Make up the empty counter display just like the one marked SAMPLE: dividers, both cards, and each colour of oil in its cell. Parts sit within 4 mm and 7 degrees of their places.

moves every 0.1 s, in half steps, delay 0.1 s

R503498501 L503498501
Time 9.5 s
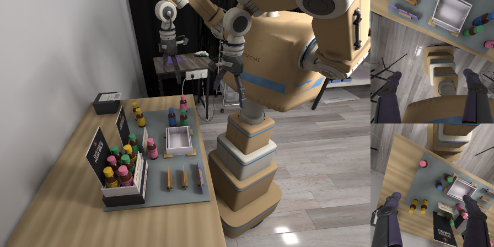C539 R484583445500600500548500412126t500426646i500574647e496502499 L538586402500600500452500588126t500575646i500426647e569504358

R503494501 L503494501
R503482501e486502496 L503484501e491496496
R503468501e476496495 L503468501e487488494
R503456501e478486494 L503454501e487476494
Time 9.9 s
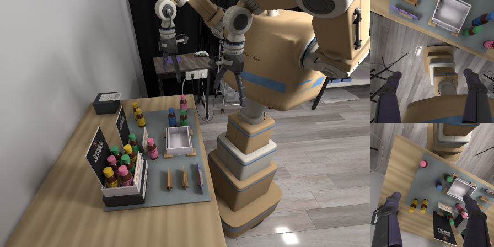C539 R484581445500600500548500412126t500426646i500574647e495502499 L538584402500600500452500588126t500575646i500426647e569504358

R503448501e486478492 L503446501e492470498
R504444502e491472492 L503446501e493466500
R503450501e493470492 L503450501e493466500
R503454501e496466493 L503454501e493466500
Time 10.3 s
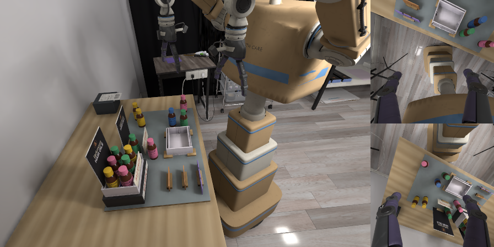C539 R484571445500600500548500412126t500426646i500574647e492498498 L538573402500600500452500588126t500575646i500426647e567498357

R503456501e499464494 L503458501e493466500
R503458501e500460496 L503458501e493466500
R503456501e500458496 L504456502e493466500
R503454501e500458496 L504454502e493466500
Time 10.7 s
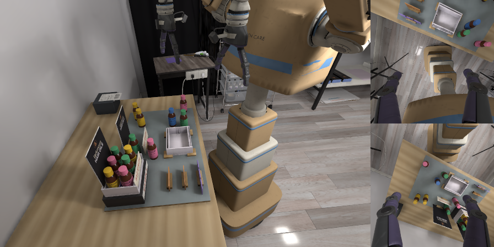C539 R484562445500600500548500412126t500426646i500574647e491490498 L538564402500600500452500588126t500575646i500426647e566490357

R503454501e500458496 L503454501e495466499
R503456501e500458496 L503456501e495464499
R503466501e496462498 L503466501e495466499
R503478501e496476498 L503478501e495476499
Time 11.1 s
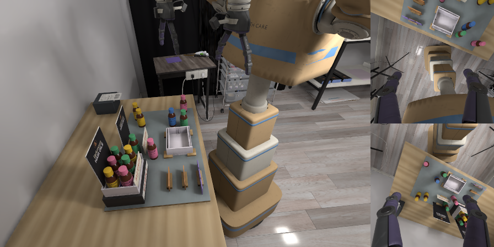C539 R484553445500600500548500412126t500426646i500574647e491481498 L538556402500600500452500588126t500575646i500426647e565483356

hold
hold
hold
hold
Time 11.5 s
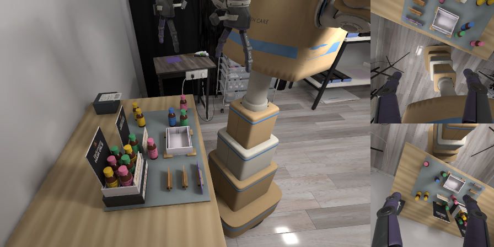C539 R484552445500600500548500412126t500426646i500574647e491477498 L538554402500600500452500588126t500575646i500426647e564480356

R505496501
B501502500
B504510500
B509521500
B514532500
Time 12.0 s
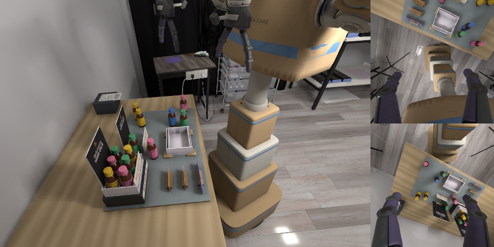C539 R484551444500600500548499412126t500426646i500574647e491477496 L538554401500600500452500588126t500575646i500426647e565480354

B519543500
B522551500
B525557500
B526560500
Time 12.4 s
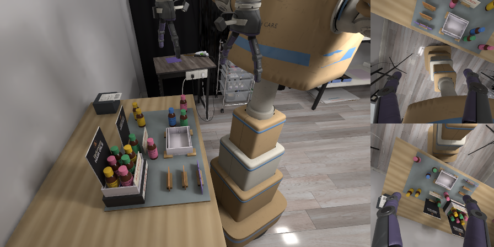C539 R486552424500600500548500412126t500426646i500574647e493477476 L540554381500600500452500588126t500575646i500426647e567480335

B526562499
B525559500
B523553500
B520546500
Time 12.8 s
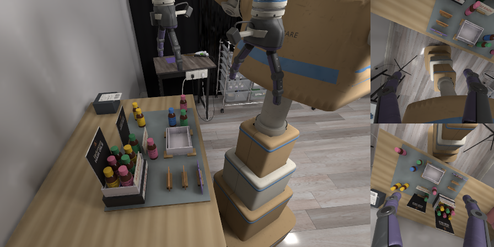C539 R488551397500600500548500412126t500426646i500574647e495477451 L542554354500600500452500588126t500575646i500426647e569480309

B516538500
B512527500
B506514500
hold
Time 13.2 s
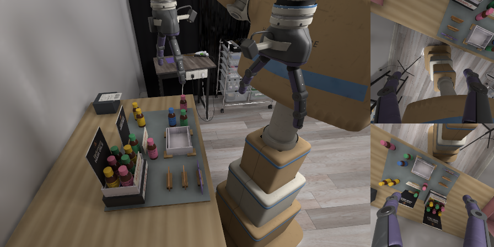C539 R490551379500600500548500412126t500426646i500574647e497477434 L544554337500600500452500588126t500575646i500426647e570479292

hold
hold
hold
R503502494t500501500i500499500 L505498493
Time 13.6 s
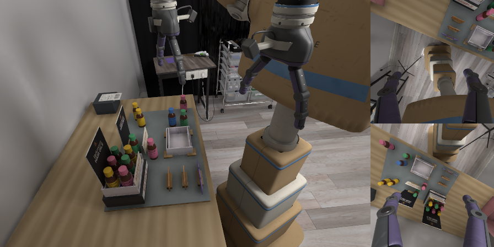C539 R490551380500600500548500412126t500426646i500574647e497477432 L544554337500600500452500588126t500575646i500426647e571479291

R510518490500492500500t500512500i500488500e499504491 L516498484e515494487
R518538483500484500500e502506483 L530498471e534484471
R526562473500472500500t500510499i500490499e501510469 L544498456e554478458
R530582464500462500500t500507499i500490499e496524456 L555496443e571476450
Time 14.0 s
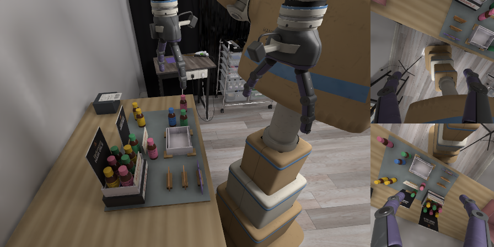C539 R491556377501600500553500415112t500435647i500564647e497478431 L547554333500600500452500588126t500575646i500426647e574478288

R533594458498454501500t500506500i500489500e493540448 L558498441e579476453
R533594458498452501500t500506500i500488500e492552445 L553498447e576480463
R533594461498450501500t500506500i500488500e491560443 L543496459e559490471
R533596461497446499500t500507500i500488500 L533496469
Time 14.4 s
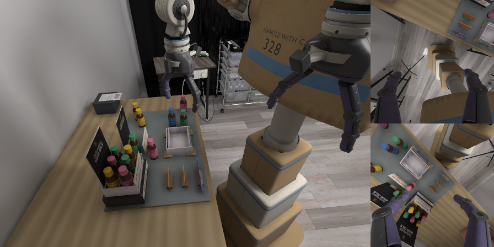C539 R497574369500600501576501434091t500444646i500552647e496485420 L557554322500600500452500588126t500575646i500426647e590473278

R531596462497446499500t500508500i500488500 L517498486
R529596463498448501500t500508500i500488500
R527596466498450501500t500508500i500488500
R526600469498450501500t500508500i500488500
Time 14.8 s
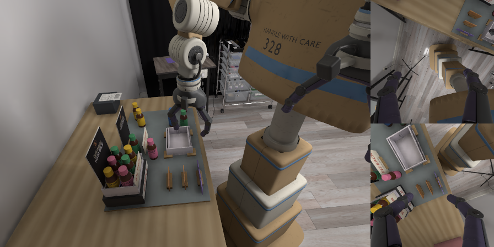C539 R504595361501600501594500467068t500453646i500537647e497498408 L562554317500600500452500588126t500575646i500426647e596473275

R524598473498454501500t500509500i500488500
R519598477497458502500t500512500i500488500e515588466
R513590486497468502500t500512500i500495500e508588477
R506578494498482501500t500512500i500495500e508580491
